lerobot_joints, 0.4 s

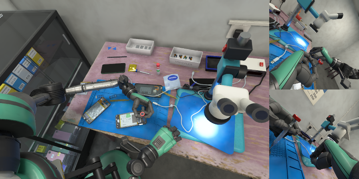R joints 24 21 -62 106 -42 -53 67, 494 46 50, 61 10 -79, 76 24 61, 0, tips 13 40 123, 21 48 125, 4 50 125, -12 51 122, -28 53 109. L joints 17 44 -27 83 134 -68 -16, 414 142 81, -49 -86 -14, -87 50 2, 0, tips 19 -38 106, 19 -54 107, 7 -45 63, -10 -43 56, -22 -41 51. Torso joints 245. Camera 362 -77 694, 13 52 -84, 88 -45 -15
{"right_j1.pos": 24.1, "right_j2.pos": 20.8, "right_j3.pos": -61.6, "right_j4.pos": 105.9, "right_j5.pos": -41.6, "right_j6.pos": -53.3, "right_j7.pos": 67.1, "right_grip.pos": 0, "right_thumb_x.pos": 13.1, "right_thumb_y.pos": 39.6, "right_thumb_z.pos": 123.1, "right_index_x.pos": 21.1, "right_index_y.pos": 48.3, "right_index_z.pos": 124.9, "right_middle_x.pos": 4.2, "right_middle_y.pos": 49.6, "right_middle_z.pos": 125.0, "right_ring_x.pos": -12.3, "right_ring_y.pos": 51.0, "right_ring_z.pos": 121.8, "right_little_x.pos": -27.8, "right_little_y.pos": 52.8, "right_little_z.pos": 109.2, "left_j1.pos": 17.5, "left_j2.pos": 44.5, "left_j3.pos": -26.8, "left_j4.pos": 82.6, "left_j5.pos": 133.7, "left_j6.pos": -67.9, "left_j7.pos": -16.2, "left_grip.pos": 0, "left_thumb_x.pos": 18.8, "left_thumb_y.pos": -37.8, "left_thumb_z.pos": 105.5, "left_index_x.pos": 19.4, "left_index_y.pos": -54.3, "left_index_z.pos": 107.1, "left_middle_x.pos": 6.8, "left_middle_y.pos": -45.3, "left_middle_z.pos": 62.8, "left_ring_x.pos": -10.4, "left_ring_y.pos": -42.9, "left_ring_z.pos": 56.3, "left_little_x.pos": -21.8, "left_little_y.pos": -41.3, "left_little_z.pos": 51.1, "t1.pos": 245.3}

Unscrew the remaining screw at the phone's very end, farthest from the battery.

{"right_j1.pos": 24.1, "right_j2.pos": 20.7, "right_j3.pos": -61.6, "right_j4.pos": 105.8, "right_j5.pos": -41.6, "right_j6.pos": -53.3, "right_j7.pos": 67.0, "right_grip.pos": 0, "right_thumb_x.pos": 14.7, "right_thumb_y.pos": 42.4, "right_thumb_z.pos": 122.7, "right_index_x.pos": 21.1, "right_index_y.pos": 50.5, "right_index_z.pos": 125.0, "right_middle_x.pos": 4.3, "right_middle_y.pos": 49.6, "right_middle_z.pos": 124.6, "right_ring_x.pos": -12.3, "right_ring_y.pos": 50.9, "right_ring_z.pos": 121.8, "right_little_x.pos": -27.7, "right_little_y.pos": 53.4, "right_little_z.pos": 109.2, "left_j1.pos": 4.4, "left_j2.pos": 46.6, "left_j3.pos": -19.6, "left_j4.pos": 93.4, "left_j5.pos": 135.9, "left_j6.pos": -51.6, "left_j7.pos": -16.4, "left_grip.pos": 0, "left_thumb_x.pos": 19.8, "left_thumb_y.pos": -52.8, "left_thumb_z.pos": 96.7, "left_index_x.pos": 22.4, "left_index_y.pos": -39.5, "left_index_z.pos": 96.5, "left_middle_x.pos": 6.8, "left_middle_y.pos": -44.9, "left_middle_z.pos": 63.2, "left_ring_x.pos": -10.6, "left_ring_y.pos": -42.6, "left_ring_z.pos": 56.3, "left_little_x.pos": -21.2, "left_little_y.pos": -41.0, "left_little_z.pos": 51.7, "t1.pos": 245.2}
